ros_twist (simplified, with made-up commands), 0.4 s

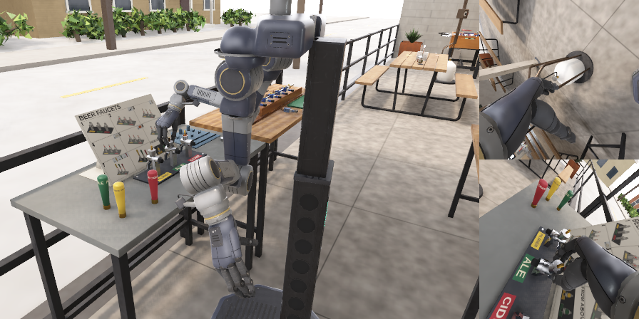R 519 -194 115, 0 0 -100, 29 96 0, 23, tips 12 27 124, 24 64 125, 6 65 125, -10 40 61, -21 40 55. L -29 462 139, -58 -43 -69, 5 -87 49, 96, tips 15 12 123, 21 -106 124, 4 -106 125, -13 -107 122, -28 -104 102. Base. Camera -182 1053 682, 27 -87 -42, -95 -30 3

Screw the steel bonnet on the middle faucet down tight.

right_twist: {linear: {x: 0.000, y: -0.001, z: 0.002}, angular: {x: 0.00, y: 0.00, z: -0.64}}
right_gripper: {position: 0.008}
right_thumb: {thumb_x: 0.002, thumb_y: -0.019, thumb_z: 0.010}
right_index: {index_x: 0.001, index_y: 0.008, index_z: 0.004}
right_middle: {middle_x: 0.000, middle_y: 0.007, middle_z: 0.006}
right_ring: {ring_x: 0.000, ring_y: 0.003, ring_z: -0.006}
right_little: {little_x: -0.002, little_y: 0.000, little_z: -0.006}
left_twist: {linear: {x: 0.001, y: 0.001, z: 0.000}, angular: {x: 0.00, y: 0.00, z: 0.00}}
left_gripper: {position: 0.096}
left_thumb: {thumb_x: 0.000, thumb_y: 0.000, thumb_z: 0.000}
left_index: {index_x: 0.000, index_y: 0.000, index_z: 0.000}
left_middle: {middle_x: 0.000, middle_y: 0.000, middle_z: 0.000}
left_ring: {ring_x: 0.000, ring_y: 0.000, ring_z: 0.000}
left_little: {little_x: 0.000, little_y: 0.000, little_z: 0.000}
cmd_vel: {linear: {x: 0.000, y: 0.000}, angular: {z: 0.000}}
